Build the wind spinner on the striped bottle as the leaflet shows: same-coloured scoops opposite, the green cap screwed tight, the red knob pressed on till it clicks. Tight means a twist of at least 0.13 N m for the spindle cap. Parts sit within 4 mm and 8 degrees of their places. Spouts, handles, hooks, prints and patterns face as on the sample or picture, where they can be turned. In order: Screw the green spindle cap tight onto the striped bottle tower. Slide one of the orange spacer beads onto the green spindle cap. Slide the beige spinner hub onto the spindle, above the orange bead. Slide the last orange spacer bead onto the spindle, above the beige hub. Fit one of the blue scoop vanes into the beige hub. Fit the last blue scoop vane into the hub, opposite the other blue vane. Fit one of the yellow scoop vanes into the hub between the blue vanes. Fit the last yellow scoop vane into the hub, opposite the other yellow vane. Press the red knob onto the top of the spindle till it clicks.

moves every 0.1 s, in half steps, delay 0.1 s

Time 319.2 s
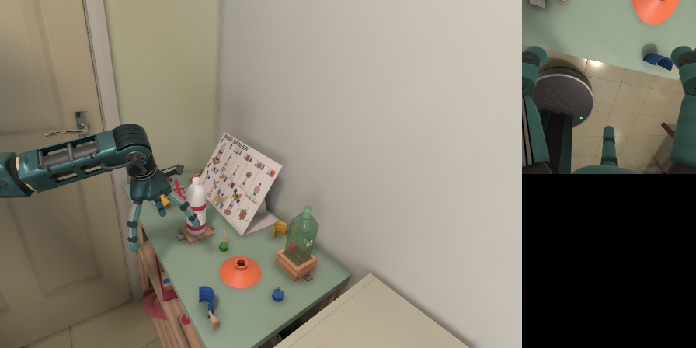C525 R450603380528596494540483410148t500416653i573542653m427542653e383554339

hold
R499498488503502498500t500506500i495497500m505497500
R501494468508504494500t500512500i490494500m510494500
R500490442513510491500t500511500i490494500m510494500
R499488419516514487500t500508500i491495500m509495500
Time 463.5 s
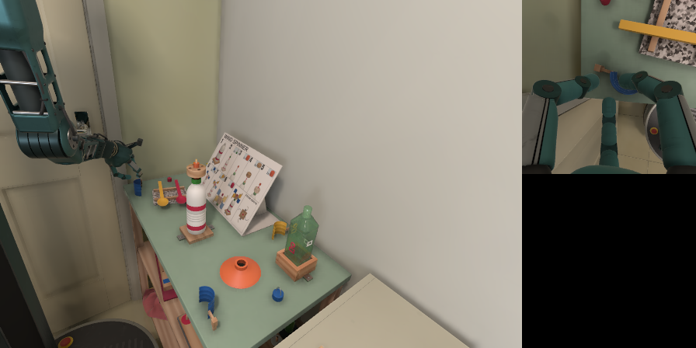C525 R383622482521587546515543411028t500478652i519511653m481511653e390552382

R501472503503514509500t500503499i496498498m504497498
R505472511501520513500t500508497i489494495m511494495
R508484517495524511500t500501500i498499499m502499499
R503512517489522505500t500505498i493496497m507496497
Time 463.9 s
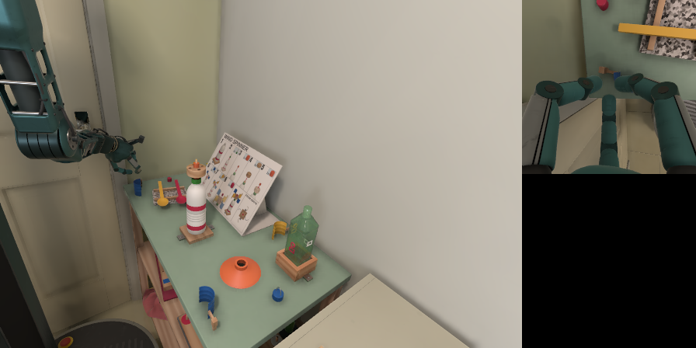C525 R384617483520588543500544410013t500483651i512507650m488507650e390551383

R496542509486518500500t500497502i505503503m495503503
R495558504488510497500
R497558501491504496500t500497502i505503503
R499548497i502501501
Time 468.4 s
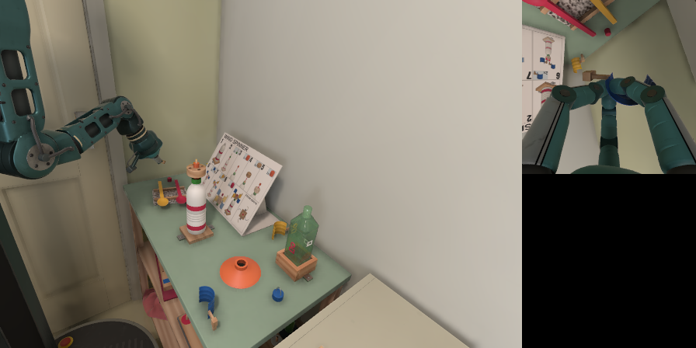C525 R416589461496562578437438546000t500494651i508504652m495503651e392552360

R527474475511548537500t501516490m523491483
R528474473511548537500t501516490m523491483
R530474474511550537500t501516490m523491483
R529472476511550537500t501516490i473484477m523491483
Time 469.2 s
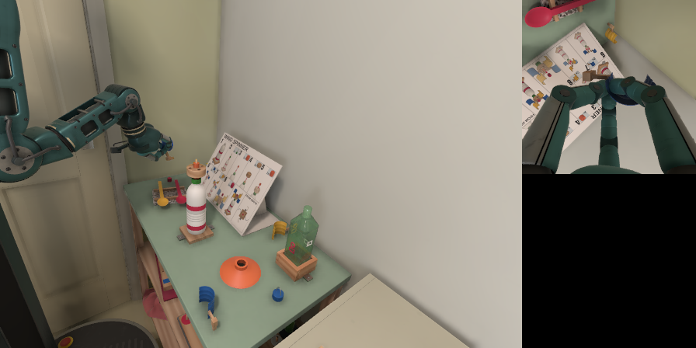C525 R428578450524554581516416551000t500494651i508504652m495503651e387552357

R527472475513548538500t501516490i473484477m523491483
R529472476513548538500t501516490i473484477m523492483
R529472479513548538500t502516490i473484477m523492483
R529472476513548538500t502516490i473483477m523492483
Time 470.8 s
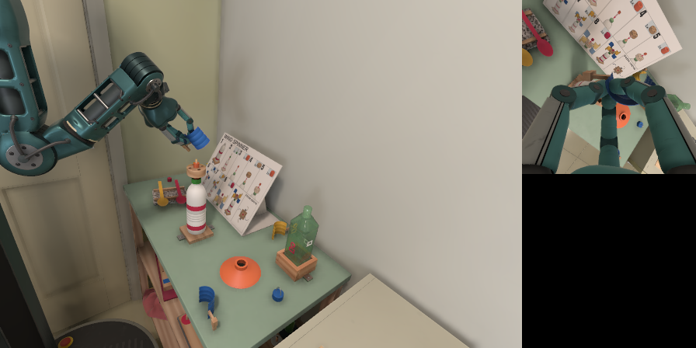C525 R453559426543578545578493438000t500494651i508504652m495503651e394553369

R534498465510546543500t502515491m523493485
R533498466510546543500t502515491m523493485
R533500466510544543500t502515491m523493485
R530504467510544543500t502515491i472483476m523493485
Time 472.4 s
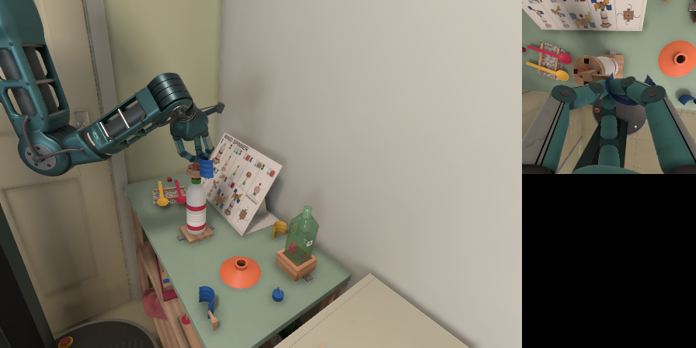C525 R465567412514592536516534407000t500494651i508504652m495503651e403552370

R499506504489502505500t502514492i472483476m522495486
R499504502493502503500t502515492i472483476m522495486
Rt502515491i472483476m522495486
Rt502515491i472483476m522495486
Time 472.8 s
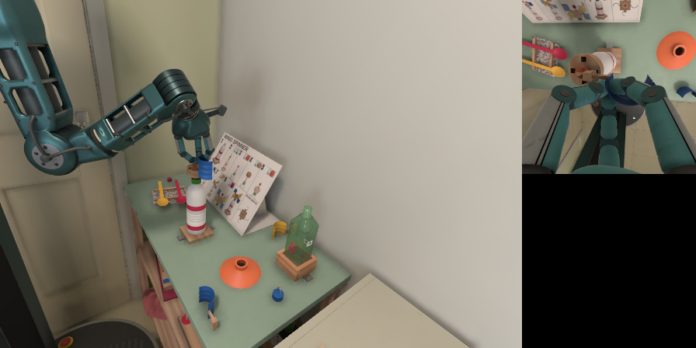C525 R465568412512595530514528405000t500494651i508504652m495503651e404552370

R500500500t502514491i472483476m522495486
Rt502514491i472483475m522495486
R502502501501500503500t502514491i472483475m522495486
R503502499501498503500t502514491i472483475m522495486
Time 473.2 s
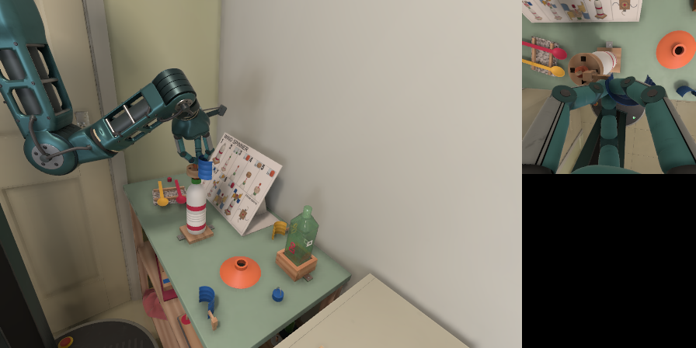C525 R465568412512595530514528405000t500494651i508504652m495503651e405552370

R501504498t502514491i472482475m522495486
R500506500t502514491i472482475m522496486
R500508500t502514491i472482475m522496486
R500508500t502514491i472482475m522496486
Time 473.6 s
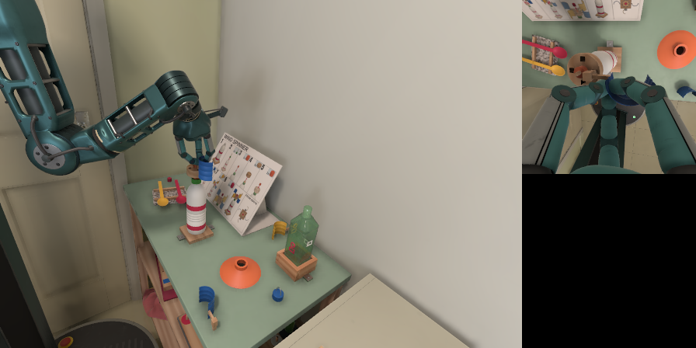C525 R465569412510595530514529405000t500494651i508504652m495503651e405552370

R500508500497500501500t502514491i472482475m522496486
R500508500496500499500t502514492i472482475m522496487
R499506502494500498500t502514492i472482475m522496487
R499506502494500498500t503514492i472482475m522496487
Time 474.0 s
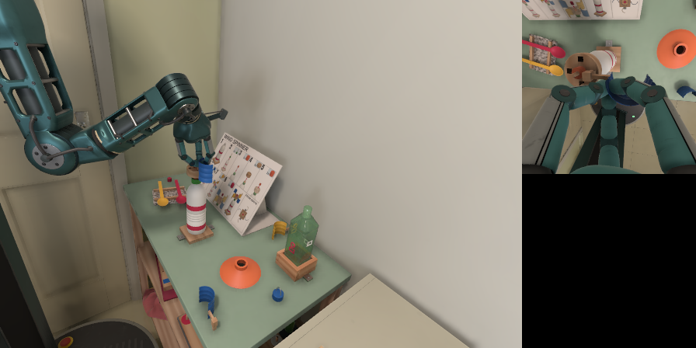C525 R465571412511595528514526405000t500494651i508504652m495503651e404552370

Rt503514492i472482475m522496487
Rt503514492i472482475m522496487
Rt503514492i472482475m522496487
Rt503514492i472482475m522497487
Rt502510494i477486482m517497490
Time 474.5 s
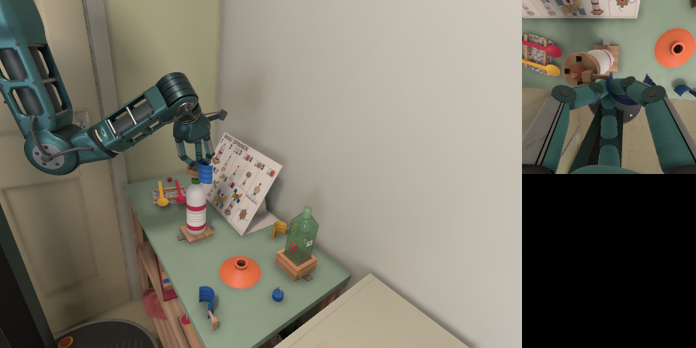C525 R465571412511596527515525404000t500494651i508504652m495503651e404552370

Rt501504498i492495495m506499497
Rt500499500i501500500m499500500
Rt500499500
Rt500498500i501500500m499501500
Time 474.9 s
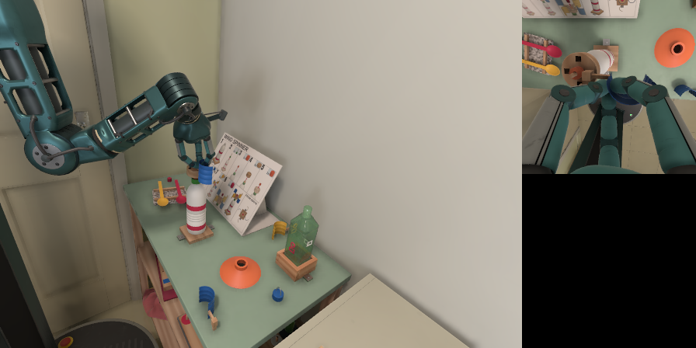C525 R465571412511596527515525404002t500492651i510506653m493504652e404552370

Rt500498500i501500500m498501500
R500498500t500494500i504502499m494504500
R500484500t500492500i506504499m491505500
R500464500t500493501i505503500
R497442505497502498500m496502501
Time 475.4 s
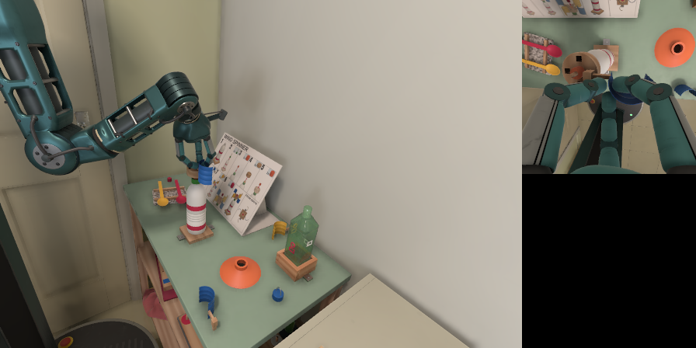C525 R465569412511596526515525404015t500485651i514508652m487508652e406552371

R491432513491502496500t500498501
R490448525481504489500
R492474533474506485500
R492496536470506484500
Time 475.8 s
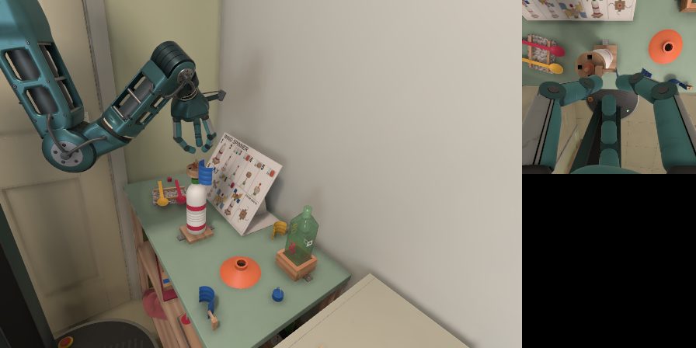C525 R464558415517597517513515402020t500482652i516509652m484509653e411551375

R495508533470506484500
R498518525470506487500
R500528514474504492500
R501534506481502496500
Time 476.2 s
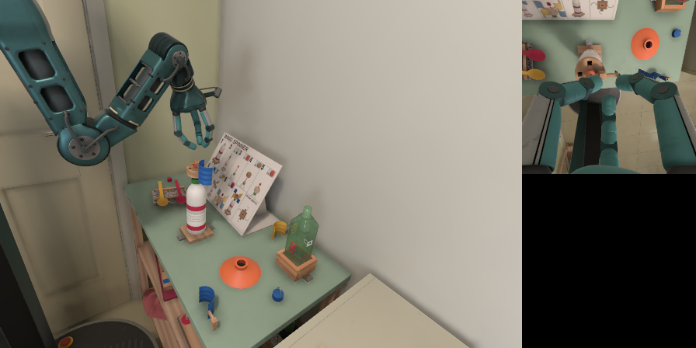C525 R463560421527596495509492401020t500482653i516509652m484509653e411550380

R500536500489500498500
R501524498
hold
R500500500500500500500
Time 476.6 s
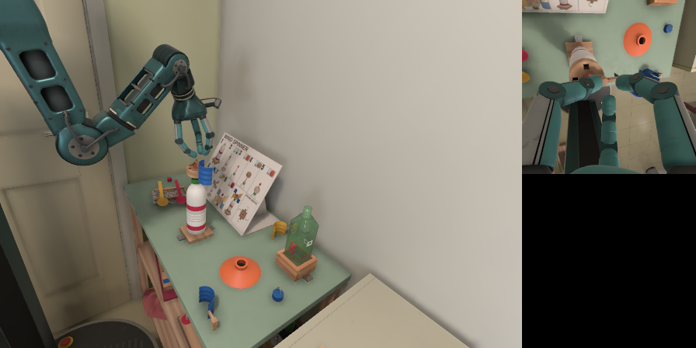C525 R463566421528595488509485402020t500482653i516509652m484509653e408551380

R500500500
Rt500503500i498499500m503499500
R500502500t500505500i496498500m504497500
R500504500t500505500m505497500
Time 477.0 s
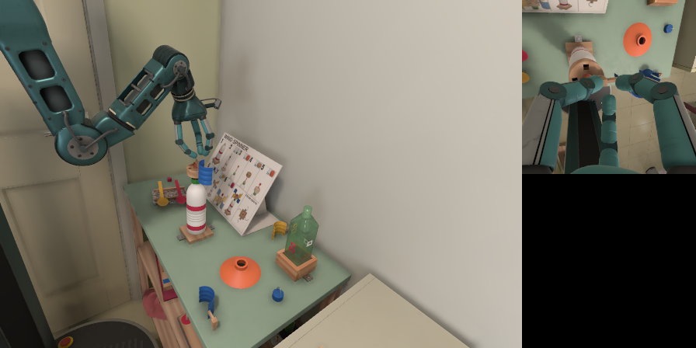C525 R463566421528595488509485402016t500485653i514508652m486508653e408551380

R500506500t500505500i496498500m505497500
R499508497t500505500i496498500m505497500
R499510497t500505500i496498500m505497500
R500508500t500505500i496497500m505497500
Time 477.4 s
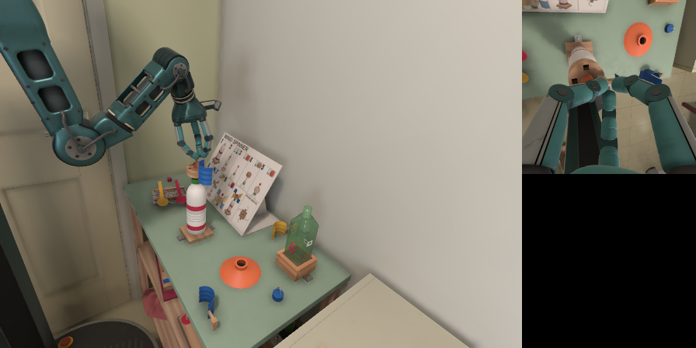C525 R463568420528595488509485402003t500491653i510506653m492505653e407551379

R500508500t500505500i495497500m504497500
R500508500i495497500m504498499
R501506498t500504498i496498498m506497497
R500506500t500506497i495497497m507496496
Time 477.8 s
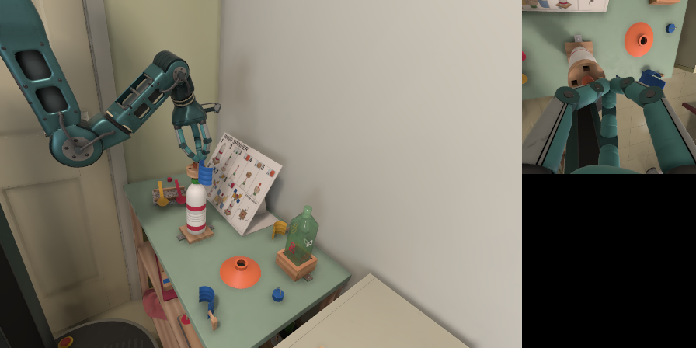C525 R464569420528595488509485402000t500493654i507504654m493504654e407551378

R499508502
R499510502t500506497i494497497m508496496
R499514502t500514493i484491490m517490489
R500518500t500522486i475485480m527484479
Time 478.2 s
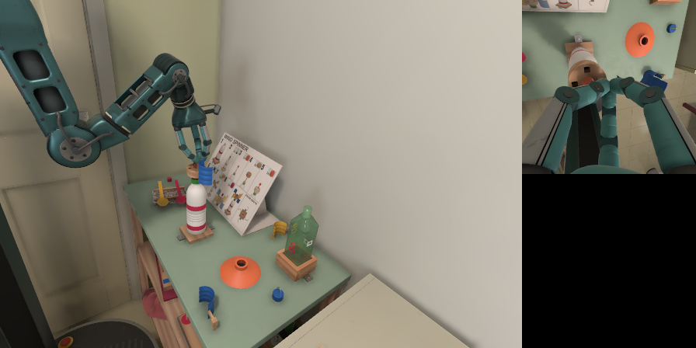C525 R463571421528595488509485402000t500493653i507504653m494504654e406551378

R500520500t500524484i472484477m529483475
R503520499m529483476
R500524500t500525484i472484476m530483474
R500530500
